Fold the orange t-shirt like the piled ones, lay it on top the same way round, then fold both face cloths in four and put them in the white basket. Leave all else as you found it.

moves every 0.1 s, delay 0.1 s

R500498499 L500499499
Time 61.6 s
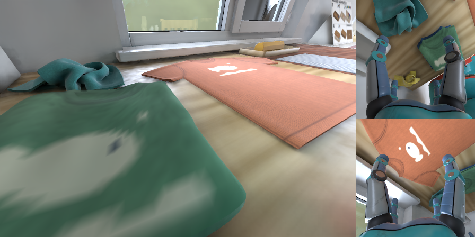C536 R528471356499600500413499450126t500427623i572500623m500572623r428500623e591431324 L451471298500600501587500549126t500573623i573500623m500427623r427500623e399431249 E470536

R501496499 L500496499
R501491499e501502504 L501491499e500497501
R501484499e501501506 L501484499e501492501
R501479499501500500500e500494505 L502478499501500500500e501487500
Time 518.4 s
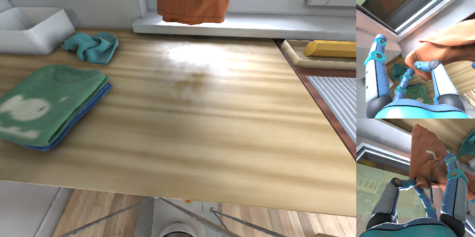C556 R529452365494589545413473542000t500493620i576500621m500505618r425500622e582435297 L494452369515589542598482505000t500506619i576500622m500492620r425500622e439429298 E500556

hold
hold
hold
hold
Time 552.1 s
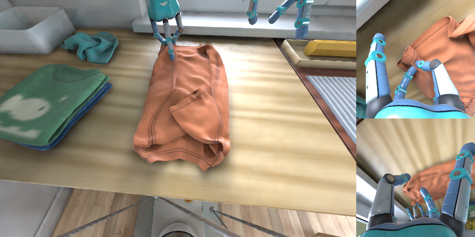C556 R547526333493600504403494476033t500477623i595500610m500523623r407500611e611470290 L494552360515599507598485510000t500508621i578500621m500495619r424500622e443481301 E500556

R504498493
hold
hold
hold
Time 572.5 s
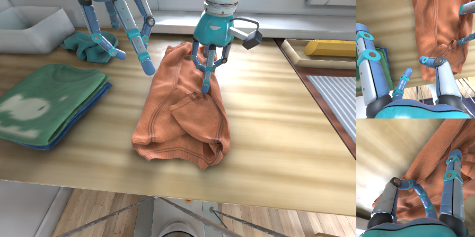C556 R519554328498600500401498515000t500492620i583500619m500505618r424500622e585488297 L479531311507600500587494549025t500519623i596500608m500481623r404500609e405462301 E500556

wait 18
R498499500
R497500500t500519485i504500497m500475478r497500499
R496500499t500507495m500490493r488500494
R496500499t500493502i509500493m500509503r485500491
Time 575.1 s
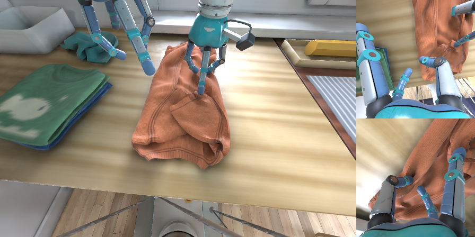C556 R517555328498600500401498514020t500482623i588500615m500516622r407500611e582489298 L479531311507600500587494549025t500519623i596500608m500481623r404500609e405462301 E500556

R499496500t500499500
Ri503500497r499500499
Ri503500497
R500499499i504500497
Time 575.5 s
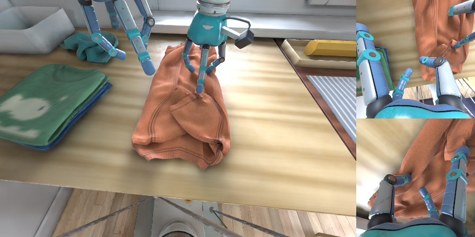C556 R516554328498600500401498515028t500479623i590500614m500521623r405500610e582489298 L479531311507600500587494549025t500519623i596500608m500481623r404500609e405462301 E500556

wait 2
R500499499i503500497
Ri503500497
R500499499i503500497
Ri502500498
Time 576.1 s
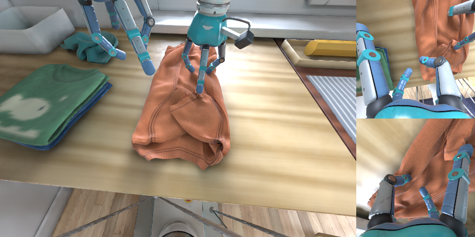C556 R516554328498600500401498515028t500479623i593500612m500521623r405500610e582489298 L479531311507600500587494549025t500519623i596500608m500481623r404500609e405462301 E500556

R500499499
hold
R500495499500499500500i502500498 L500499498500499500500t500501500m500499500
R501488498500498500500i502500498 L500499495500497500500
R502480497500496500500t500499500m500501500 L500499491499495500500t500503500m500497500
R502474495500495499500 L501499488499492500500
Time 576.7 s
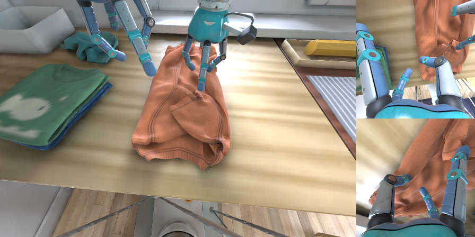C556 R516551328498600500401498512028t500479623i590500614m500521623r405500610e582488298 L479531310507600500585494552027t500520623i596500608m500480623r404500609e405463300 E500556

R503476492500492499500t500498500i504500497m500502500 L501500487499491500500t500503500m500497500
R504482490501489500500 L501501486499492501500
R504489488500486501500t500498500m500502500 L501501486499493501500t500502500m500498500
R504492486500485501500i503500497 L501500486499493501500t500501500
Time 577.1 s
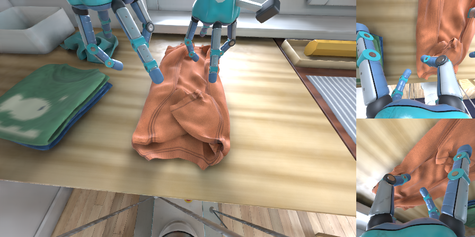C556 R517543324498600500400498498032t500477623i593500612m500523623r405500610e585483299 L479532304506600499578496562033t500523623i596500608m500477623r404500609e405463301 E500556

R504493484500484500500t500498500i503500497m500502500 L501500487499493501500t500501500m500498500
R504493482500484500500i503500497 L501501489499494500500m500499500
R504493480500484501500t500498500m500502500 L501501490499494500500t500501500m500499500
R504494479499484501500t500499500 L501500490500493501500t500501500m500499500
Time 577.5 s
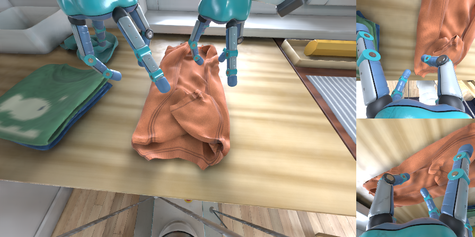C556 R519540318497600500403497475036t500475623i593500611m500525623r405500610e589481298 L479533299506600498572497569036t500524623i596500608m500476623r404500609e405464301 E500556

R505495478499485500500t500499500m500502500 L502500489500493501500t500502500m500498500
R505496476500485500500t500499500e508494499 L501501490499494501500
R504496476500484501500t500498500m500502500e507494499 L501502490499494501500
R503496475500484501500e506498498 L501502490499494501500t500501500m500499500
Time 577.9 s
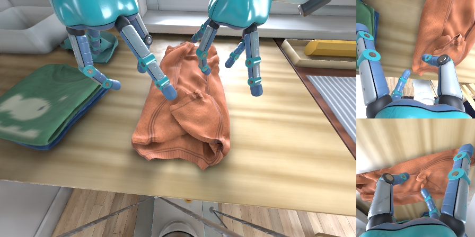C556 R521539308497600499412497453039t500474623i593500611m500526623r405500610e593480297 L480534295505600498565499576039t500526623i596500608m500474623r404500609e406465301 E500556

R503496474500484501500t500498500m500502500 L502502489499494501500t500501500m500499500
R502497474500484500500 L502502489499493501500m500499500
R501497473499485500500 L501503488500493500500t500501500m500498500
R500497473499485501500t500499500m500501500 L501503487500494500500t500501500m500499500
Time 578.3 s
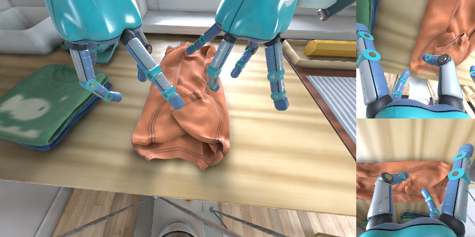C556 R522538297497600498426496433043t500472623i593500611m500528623r405500610e596479297 L480535291504600497557500582041t500527623i596500608m500473623r404500609e408467301 E500556

R500498473500485501500t500499500m500501500 L502504486499494501500t500501500m500499500
R499500473500485500500t500499500m500501500 L503505485499494501500t500501500
R497505472499487500500t500499500m500501500 L503508483499495501500
R496512470499489500500 L503513481499496501500
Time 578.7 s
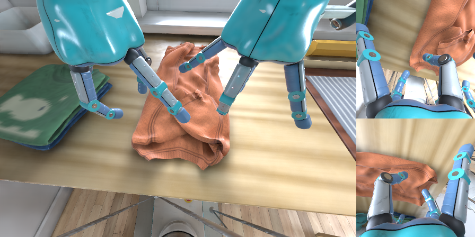C556 R521538286497600497443495418045t500471623i593500611m500529623r405500610e595480297 L481538285503600496549502587043t500528623i596500608m500472623r404500609e410469302 E500556

R496517471499491500500 L504517481499496501500
R495519474499493500500 L504517482499497501500e511513501
R495517478500494500500t500499500m500501500 L503515484499498501500
R496513482500495500500 L503511488500498501500
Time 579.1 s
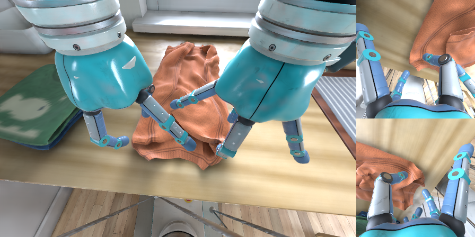C556 R519546274497600495454494412046t500470623i593500611m500530623r405500610e590486297 L483545277502600495544504590044t500529623i596500608m500472623r404500609e414475302 E500556

R498507488 L502507492
R499503495500499500500
hold
hold
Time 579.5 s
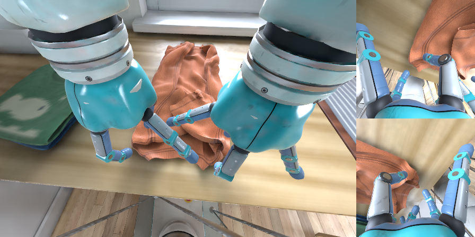C556 R518549270498600495457495410048t500469623i593500611m500531624r405500610e588490296 L483548275501600495543504590044t500529623i596500608m500472623r404500609e417478302 E500556

hold
R500500499 L500501499
R500502500 L500503499
R500505500 L500505499
R500507500 L500506499
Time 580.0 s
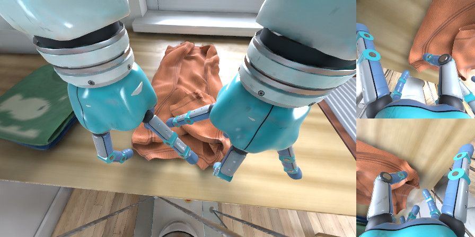C556 R518550270498600495457495410048t500469623i593500611m500531624r405500610e588490296 L483549275501600495543504590044t500529623i596500608m500472623r404500609e417479302 E500556

R500508500 L500508499
R500509500t500501500m500499500 L500510499
R500508500 L500509499
R500507500 L500507499
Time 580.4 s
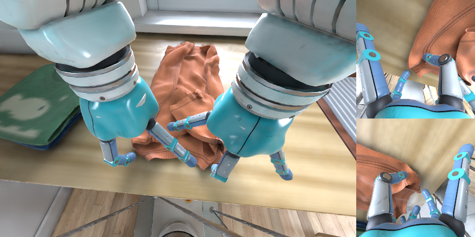C556 R518554271498600495457495410047t500470623i593500611m500530624r405500610e588492295 L483554275501600495543504590044t500529623i596500608m500472623r404500609e417482301 E500556

R500506500 L500505499
R500504499 L500504500
hold
hold
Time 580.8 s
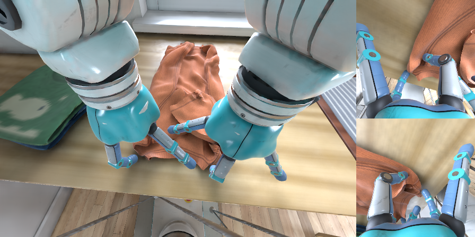C556 R518557271498600495457495410046t500470623i593500611m500530623r405500610e588494294 L483556275501600495543504590043t500528623i596500608m500472623r404500609e417484301 E500556

L499500499
hold
Lt500502501
R500500500
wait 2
R500500499 L500501499
hold
R500501499 L499500499
R500501499499500500500 Lt500502501
R500500499t500499500
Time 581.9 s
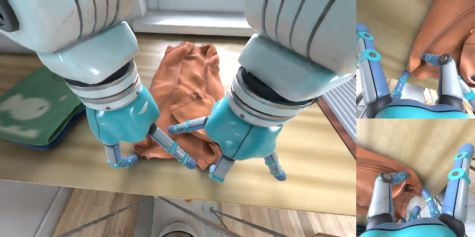C556 R518557271498600496457495410045t500471623i593500611m500530623r405500610e588494294 L483556275502600495543504590043t500528623i596500608m500472623r404500609e417484301 E500556

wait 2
Rt500502500m500496499r499500499 Lt500498500m500504499
R501501500t500508498i501500499m500487496r501500500 L500501500t500494498i498500502m500510497r501500501
Rt500501500i503500497m500497499r499500499 L500500501t500496499i499500500m500505499r500500499
R501500501t500509497i501500499m500486495r500500499 L500500500t500489496i498500502m500515494r502500501
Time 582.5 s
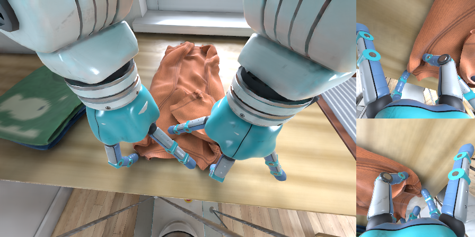C556 R518557271498600495457495410039t500473622i593500611m500525622r406500610e588494294 L483556275502600495543504590038t500526623i596500609m500475622r404500609e417484301 E500556

Rt500520491i499500500m500473485r501500500 L500500500t500500501i501500499m500501500r499500499
R500500501t500529483i497500502m500463472r503500502 L501500500t500489496i501500499m500516493r499500499
R501500501t500523486i496500503m500471478r504500503 Lt500480489i498500501m500527483r501500501
R501500501t500513493i497500502m500483490r503500502 L500500501t500476485i495500504m500531477r504500503
